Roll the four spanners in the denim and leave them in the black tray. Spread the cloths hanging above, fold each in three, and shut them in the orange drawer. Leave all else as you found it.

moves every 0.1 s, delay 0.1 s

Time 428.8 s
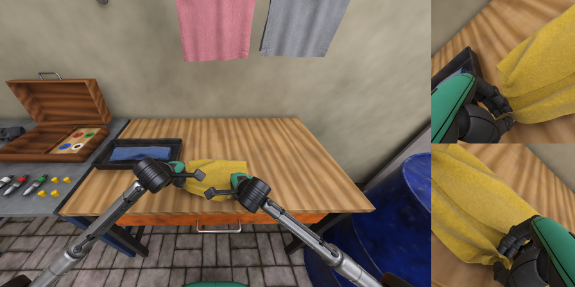C542 R519625320500600502501498600013t516537621i521562623m504568624r487567622l472569609e586600247 L469615326500600500499500400000t516458623i522443625m504444625r487448622l473446609e409598248 E500534

R500503503t499487503i500508502m500504502r500504500l500504500
R500503503500500500500t499490503i500504502m500501502r500501500l500501500
R500504503t499490502i500503501m500500501
R500504503t499495502i500500501m500498501r500496500l500497500
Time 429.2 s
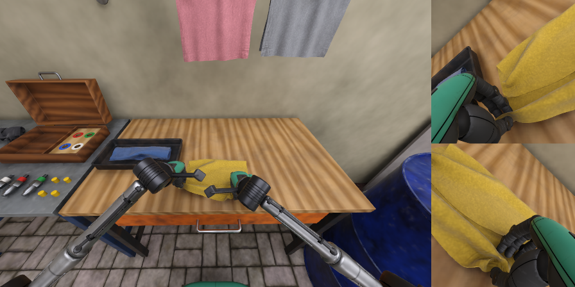C542 R519625322500600503501497600023t515530623i521568625m504569625r487570622l473572609e586600247 L469615326500600500499500400000t516458623i522443625m504444625r487448622l473446609e409598248 E500534

R500504502500500500500t500501501i500498500m500499500r500494500l500494500
R501503502t501510498i500494499m500498499
R501503503t502521493i500488496m500494497r500496500l500495500
R501503505t503529488i500485495m500492497r500497500
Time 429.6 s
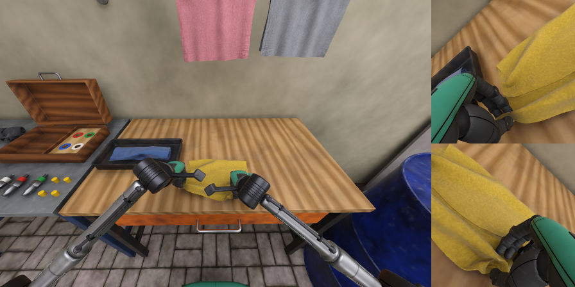C541 R519625322500600502501498600017t516533623i521564625m504566625r487564622l472566609e585600248 L469615326500600500499500400000t516458623i522443625m504444625r487448622l473446609e409598248 E500534

R500501504t503523490i500488496m500493498l500498500
R500501502t502517492i499490497m500495499r500498500
R499501501m500495499r500498500l500498500
R500501501t501514494r500497500l500497500
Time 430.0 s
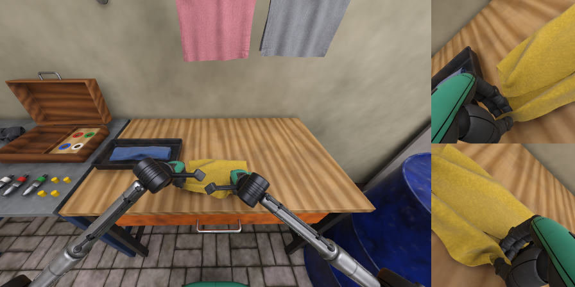C542 R519625324500600503501497600000t516545620i521559623m504561623r487561622l472563609e585600248 L469615326500600500499500400000t516458623i522443625m504444625r487448622l473446609e409598248 E500534

Rt501511496i500491498m500496500l500497500
Rt501508497i500492498m500497500r500498500
Rt501510496i500491498m500496499r500498500l500498500
R500502500t502520490i500486495m501493498
Rt503522489i500485494
Rr500499500l500499500
Rt502523489i499485494m500493497r500498500l500499500
Rl500499500
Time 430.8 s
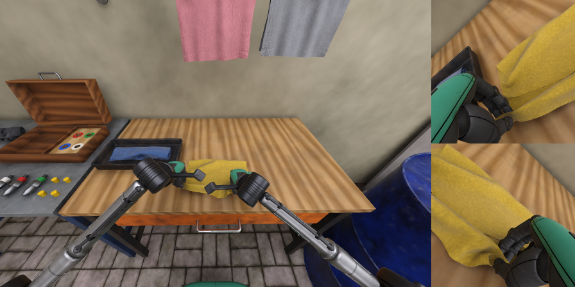C542 R519625324500600503501497600000t517544621i522559624m504559624r487556622l472558609e585600248 L469615326500600500499500400000t516458623i522443625m504444625r487448622l473446609e409598248 E500534

Rt502523488i498484494m500492497l500499500
Rr500499500l500498500
R500502500i499483494
Rt503523488m500492497
R501500500t503524488i499482493r500499500
R501498500m501491497
R502495500499500500500l501499500 L500500501
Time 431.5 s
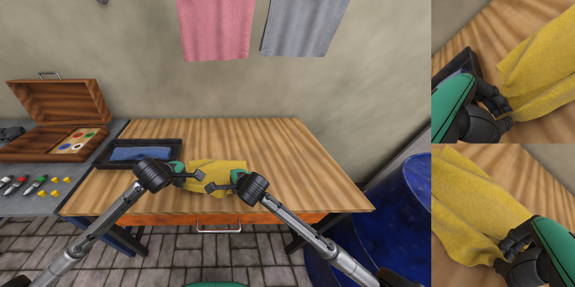C542 R519625324500600503501497600000t517544622i521559625m504558625r487554622l472556609e585600249 L469615326500600500499500400000t516458623i522443625m504444625r487448622l473446609e409598248 E500534

R503491501499500500500t503525487m501491496r500499500 L500500502
R503489502498500500500i501481493l500499500 L500500502
R504489503 L500500503
R504490503498500500500i500480492 L500500504
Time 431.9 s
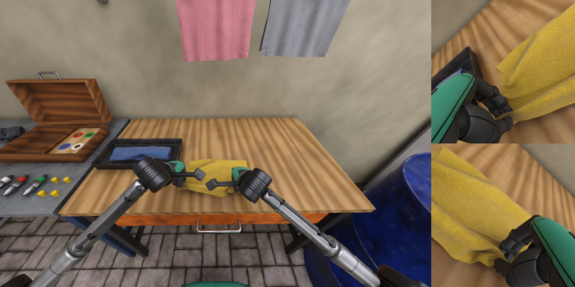C542 R520622324500600501501499600000t516545622i520559626m504557625r487553622l473555609e585599250 L469615326500600500499500400000t516458623i522443625m504444625r487448622l473446609e409598248 E500534

R504490504497500500500t502526486m500491496r500499500l500499500 L500499504499500500500
R504491506497500500500 L500497505498500500500
R505491507497500500500 L500495506497500500500
R505492508497501500500 L500494506497500500500
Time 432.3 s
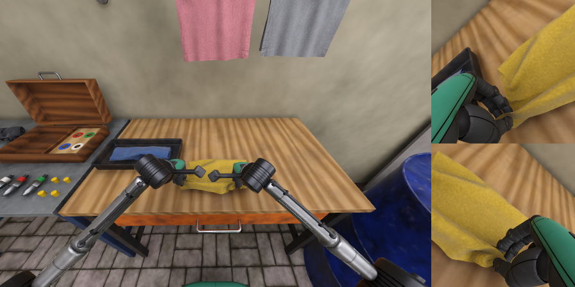C542 R522618326500600498501502600000t518544622i524558626m504557625r487552622l472554609e584598253 L469615328500600498499498400000t516458623i522443625m504444625r487448622l473446609e411598250 E500534

R504493508497501500500 L500494506497500500500
R504495507 L499495506
R504496506498500500500 L500495505498500500500
hold
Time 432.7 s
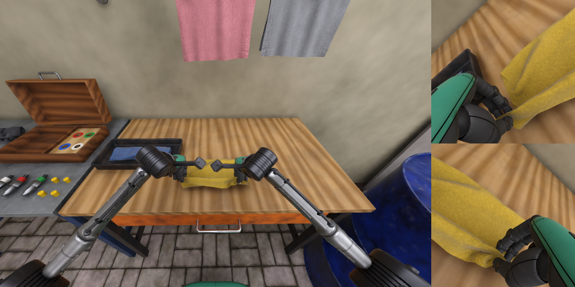C542 R524615329500600494501506600000t518544622i524558626m504557625r487552622l472554609e583597256 L469612330500600494499494400000t516458623i522443625m504444625r487448622l473446609e413597254 E500534

hold
L499500500
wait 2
R502499502500499499500 L500499502499500500500
R502497505499499499500 L501498504
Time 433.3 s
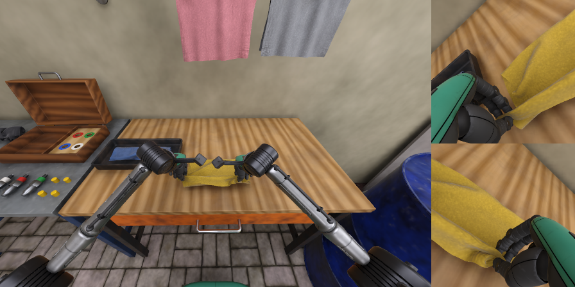C542 R524614330500600492501508600000t518544622i524558626m504557625r487552622l472554609e583597257 L470612331500600493499493400000t516458623i522443625m504444625r487448622l473446609e413597256 E500534

R503496508498498500500 L502497507498501500500
R503496510497498500500 L503498509497503500500
R503497511496497500500 L503499510496503500500
R503499511496497500500 L503500511496502500500
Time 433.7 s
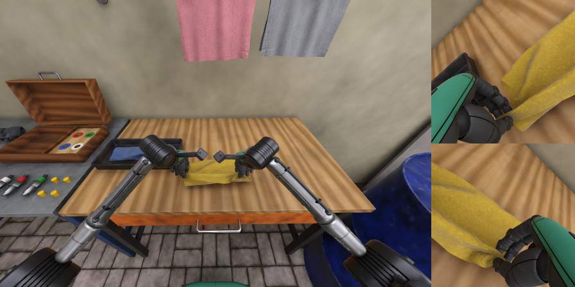C542 R525613333501599489498511599000t518544622i524558626m504557625r487552622l472554609e582596260 L471611334500599489496489401000t516458623i522443625m504444625r487448622l473446609e415597259 E500534

R503501512496498500500 L503501511495502500500
R503502511495499500500 L504503511495502500500
R503504511495499500500 L503505512495501500500
R503506510495499501500 L503507511495500499500
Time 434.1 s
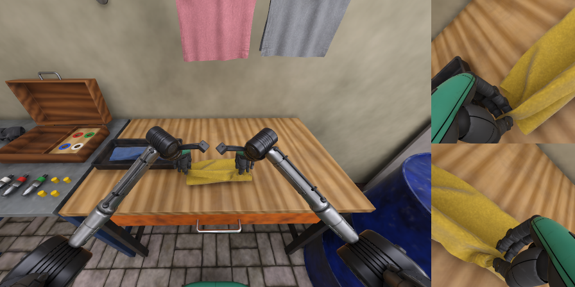C542 R526614337501598482495518598000t518544622i524558626m504557625r487552622l472554609e580594264 L472612339500598482493482402000t516458623i522443625m504444625r487448622l473446609e419595264 E500534

R503507510495499501500 L503508511495500499500
R502507509495500500500 L502508510496501500500
R502507509496500500500 L502508510496501500500
R501507509497500500500 L501508509496500500500
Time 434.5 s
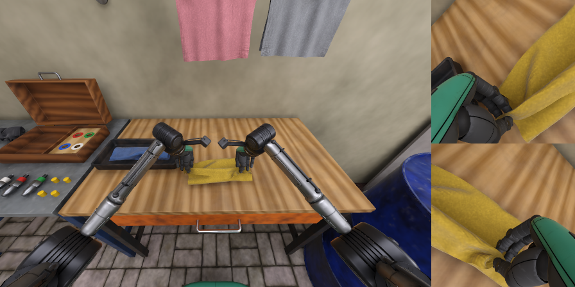C542 R527617341500597475494525597000t518544622i524558626m504557625r487552622l472554609e578593267 L473615343500597475492475403000t516458623i522443625m504444625r487448622l473446609e422594268 E500534

R501507509497500500500 L501507509497500500500
R501507508497500500500 L501507508498500500500
R501506505 L501506506498500500500
R500504504499500500500 L500505504
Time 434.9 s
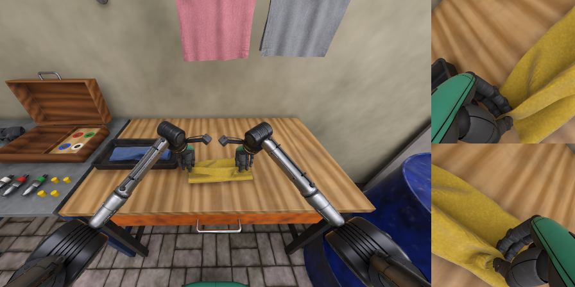C542 R528620344500595470494530595000t518544622i524558626m504557625r487552622l472554609e576592270 L474618346500596471492471405000t516457623i522443625m504444625r487448622l473446609e425593271 E500534

L500502502499500500500
hold
hold
R501500500
hold
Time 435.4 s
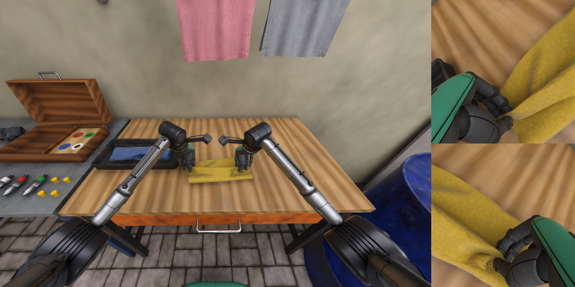C542 R528621345500595469494530595000t518544622i524558626m504557625r487552622l472554609e576591271 L474619347500595469492469405000t516457623i522443625m504444625r487448622l473446609e426592272 E500534

hold
hold
R501500500
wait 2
L500500500
hold
R500499501t501523488i496483493m500492496l500501500 L500500501t503475488i498515494m500507497r500499500l499499500
R500499502t499510495i497490496m500496498r500504500l500504500 L500499502t501488495i499508497m500502499r500496500l499496500
R500499504t498493501i498500499m500503500r500507499l500508500 L500499504t500505500i500498499m500496500r500492500l500493500
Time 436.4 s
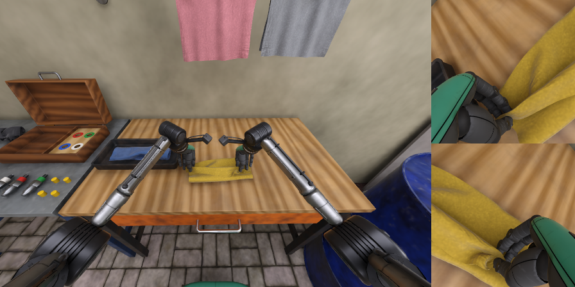C542 R528621346500595469494530595000t517544622i522559626m504557625r487552622l472554609e576591271 L474619347500595469493469405000t516457623i521443625m504444625r487448622l472446609e426592272 E500534

R501499504t498486502i500504499m500506500r501507499l500510500 L500499504t499512502i500494501m500493501r500489500l500492500
R500499504i500504500r500507500l500507500 L501499504i500495501m500495501r500493500l500493500
R500499504t499488502i500507501m500507501r500509501l500507500 L501499504t499512502i500492501m500493501r500493500l500492500
R500499504t500494501m500504501 L501499504t500506500i500496500m500496500
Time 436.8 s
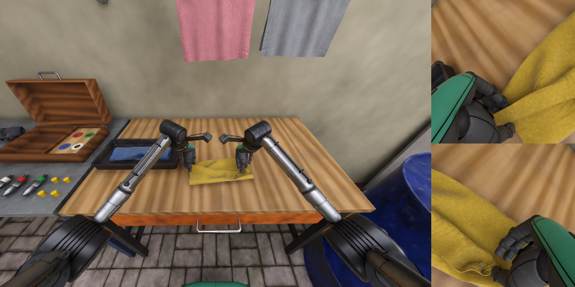C542 R528620347500595469494531595016t515532624i521562625m504563625r488561621l472565609e575591272 L474619349500595469493469405016t515468624i521438626m504438626r487437621l472436609e427591273 E500534

R500499505t500494500i500506500m500506500r500507500l500506500 L501499504t500506500i500494500m500494500r500494500l500493500
R500499505t500497500i500503500m500503500r500503500 L501499504t500502500i500498500m500498500r500498500l500497500
R500499504t500495500i500505500m500505500r500505500l500505500 L501499505t500505500i500495500m500495500r500495500l500495500
R500499504t500497500i500503500m500503500r500503500 L501499504l500497500
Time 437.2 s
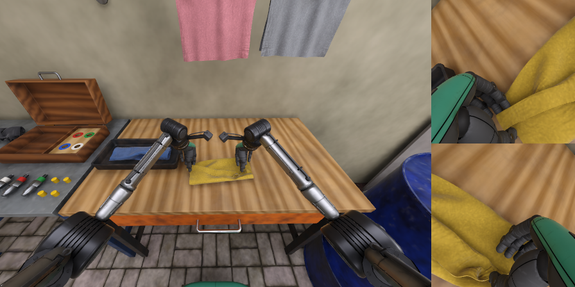C542 R528620349500595469494531595028t515525624i521568625m504569625r487569622l472571609e574590273 L475619351500595469493469405028t515474625i521432626m504432626r487432621l472429609e428591275 E500534

R499499504t500495500i500505500m500505500r500505500l500505500 L501499504t500506500i500494500m500494500r500494500l500495500
R500499503 L500499503l500496500
R500499501
hold
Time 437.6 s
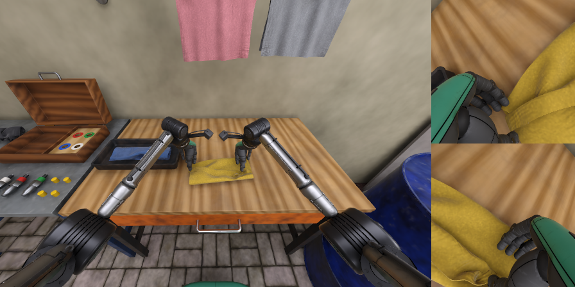C542 R528620351500595469494531595039t514520624i521574626m504574626r487574622l472577609e574589274 L475618353500595469492469405040t514480625i521426626m504426626r487425622l472424609e429590276 E500534

hold
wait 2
R499498498502500500500t501496500i500504500m500504500r500504500l500504500 L501499498502500500500t501504500i500496500m500496500r500496500l500496500
R497495496505500500500t501495500i500505500m500505500r500505500l500505500 L503497497504500500500t501505500i500495500m500495500r500495500l500495500
R496493493508500500500 L505496495505500500500
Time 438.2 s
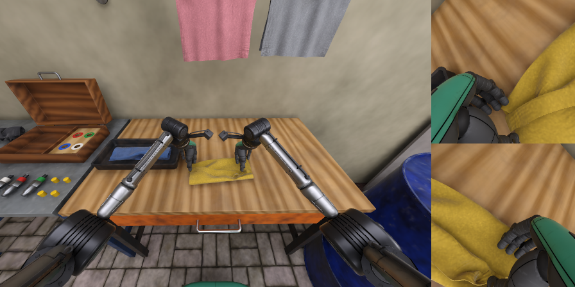C542 R528619350500596471494529596044t515518625i521576626m504577626r487577622l472579609e574589274 L475618352500596471492471405045t515483625i521423626m504423626r487423622l472421609e428590275 E500534

R495492491510500500500 L506495494507500500500t500502500
R495493490512500500500t500499500i500501500 L507495494508501500500
R494493490513499500500 L507496494509501500500
R494494490513499500500 L506496494509500500500
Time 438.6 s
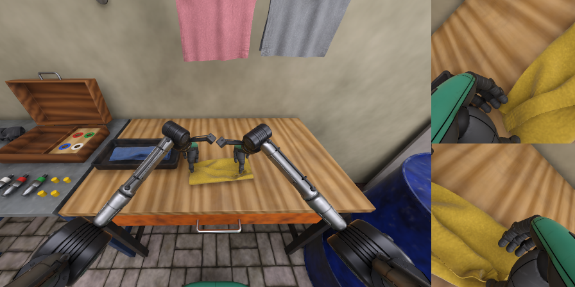C542 R526617348500599487494513599049t515515625i521579626m504579626r487579622l472582609e577592269 L478616350500598481492481402050t515485625i521421626m504420626r487420622l472418609e427592272 E500534

R494495491513499500500 L506498494509500500500
R495497491514500500500 L506498495509501500500
R496498492514500500500 L506498496509501500500
R496499493513499501500e512504484 L505499497509501500500
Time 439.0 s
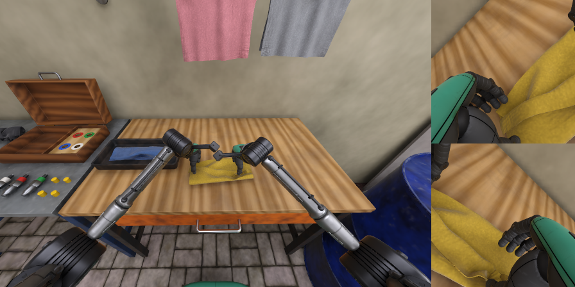C542 R523615345501600507493493600050t515515625i521579626m504579626r487579622l472582609e581595261 L480615349500600494491494401050t515486625i521421626m504420626r487420622l472418609e425595268 E500534

R496499495513499501500e511503485 L505500497509500500500
R496500496514500500500 L504501498508500500500
R496502496514500500500 L504501499507500500500
R496505496514500500500 L504505499506500500500
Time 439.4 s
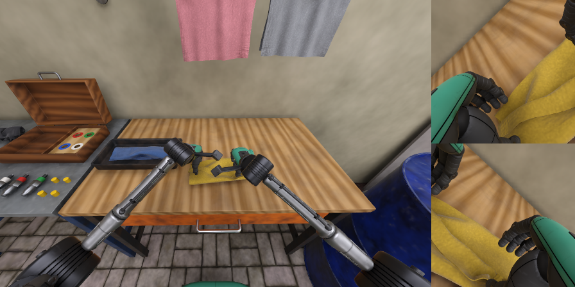C542 R522614344501596526493474596050t515515625i521579626m504579626r487580622l472582609e585597255 L482615348500600507491507401050t515486625i521421626m504420626r487420622l472418609e423597264 E500534

R496508497513500500500 L504507499506500500500
R497508497513499500500 L503508500506500500500
R498507498513499500500 L502508501505500500500
R499505500509500500500 L501505503503500500500
